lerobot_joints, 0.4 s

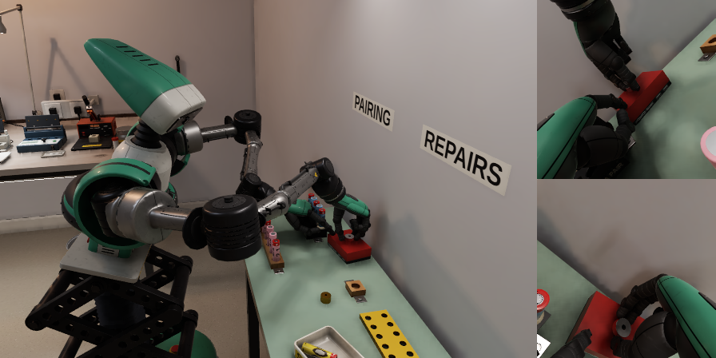R joints 118 40 -98 100 67 -65 55, 625 -83 851, 0 -2 -100, 98 22 0, 22, tips 15 26 124, 24 63 125, 6 62 126, -10 40 66, -22 40 59. L joints 113 29 -106 125 24 -79 100, 530 -28 814, 39 -8 -92, -90 16 -40, 0, tips 33 -78 94, 29 -112 121, 5 -40 65, -10 -38 58, -22 -37 54. Torso joints 118. Base. Camera 368 -998 1402, 5 92 -39, 100 -5 -1
{"right_j1.pos": 117.8, "right_j2.pos": 39.7, "right_j3.pos": -97.8, "right_j4.pos": 100.2, "right_j5.pos": 67.5, "right_j6.pos": -64.6, "right_j7.pos": 54.5, "right_grip.pos": 23, "right_thumb_x.pos": 15.1, "right_thumb_y.pos": 25.7, "right_thumb_z.pos": 124.5, "right_index_x.pos": 23.5, "right_index_y.pos": 63.4, "right_index_z.pos": 125.1, "right_middle_x.pos": 6.1, "right_middle_y.pos": 62.4, "right_middle_z.pos": 125.8, "right_ring_x.pos": -9.7, "right_ring_y.pos": 40.3, "right_ring_z.pos": 66.4, "right_little_x.pos": -21.7, "right_little_y.pos": 39.5, "right_little_z.pos": 59.1, "left_j1.pos": 112.6, "left_j2.pos": 29.0, "left_j3.pos": -106.4, "left_j4.pos": 124.7, "left_j5.pos": 23.7, "left_j6.pos": -78.9, "left_j7.pos": 100.3, "left_grip.pos": 0, "left_thumb_x.pos": 32.9, "left_thumb_y.pos": -77.8, "left_thumb_z.pos": 94.5, "left_index_x.pos": 28.8, "left_index_y.pos": -112.1, "left_index_z.pos": 120.6, "left_middle_x.pos": 4.9, "left_middle_y.pos": -39.9, "left_middle_z.pos": 64.5, "left_ring_x.pos": -9.8, "left_ring_y.pos": -37.8, "left_ring_z.pos": 58.3, "left_little_x.pos": -22.2, "left_little_y.pos": -37.4, "left_little_z.pos": 54.2, "t1.pos": 118.2, "forward.pos": 0.0, "left.pos": 0.0, "turn_left.pos": 0.0}

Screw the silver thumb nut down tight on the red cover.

{"right_j1.pos": 118.0, "right_j2.pos": 37.4, "right_j3.pos": -98.1, "right_j4.pos": 99.8, "right_j5.pos": 64.2, "right_j6.pos": -70.0, "right_j7.pos": 65.0, "right_grip.pos": 20, "right_thumb_x.pos": 15.2, "right_thumb_y.pos": 25.5, "right_thumb_z.pos": 124.6, "right_index_x.pos": 23.6, "right_index_y.pos": 55.8, "right_index_z.pos": 125.1, "right_middle_x.pos": 6.1, "right_middle_y.pos": 61.7, "right_middle_z.pos": 125.6, "right_ring_x.pos": -9.7, "right_ring_y.pos": 40.3, "right_ring_z.pos": 66.5, "right_little_x.pos": -21.2, "right_little_y.pos": 39.4, "right_little_z.pos": 58.5, "left_j1.pos": 112.5, "left_j2.pos": 28.9, "left_j3.pos": -106.4, "left_j4.pos": 124.3, "left_j5.pos": 24.7, "left_j6.pos": -78.6, "left_j7.pos": 99.8, "left_grip.pos": 0, "left_thumb_x.pos": 32.9, "left_thumb_y.pos": -77.7, "left_thumb_z.pos": 94.5, "left_index_x.pos": 28.8, "left_index_y.pos": -103.8, "left_index_z.pos": 123.7, "left_middle_x.pos": 4.9, "left_middle_y.pos": -39.9, "left_middle_z.pos": 64.4, "left_ring_x.pos": -9.8, "left_ring_y.pos": -37.9, "left_ring_z.pos": 58.2, "left_little_x.pos": -22.1, "left_little_y.pos": -37.4, "left_little_z.pos": 54.1, "t1.pos": 117.9, "forward.pos": 0.2, "left.pos": -0.1, "turn_left.pos": 0.0}
